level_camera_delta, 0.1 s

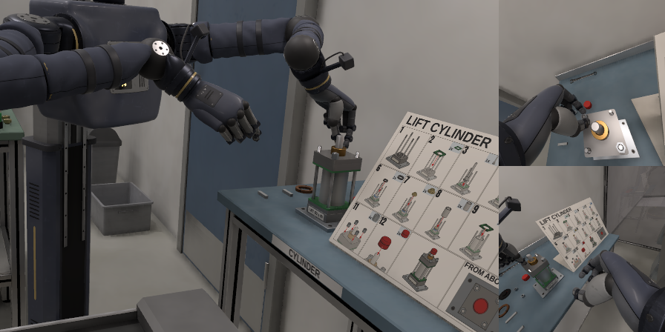R 16 222 1054, 48 71 52, 74 0 -68, 11, tips 15 28 124, 15 65 125, 6 43 74, -10 40 66, -21 39 59. L 228 258 1219, 14 98 -16, -74 0 -67, 1, tips 15 -36 124, 16 -59 125, 6 -44 72, -10 -41 64, -21 -39 57. Base. Camera 427, 2 26 97, 100 -9 0

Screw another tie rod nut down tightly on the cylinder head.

R500500500500500500501t500500500i500500500m500500500l499500500 L500500500500524500499t502484494i503515494m500500497r500500497l501499497 B500500500
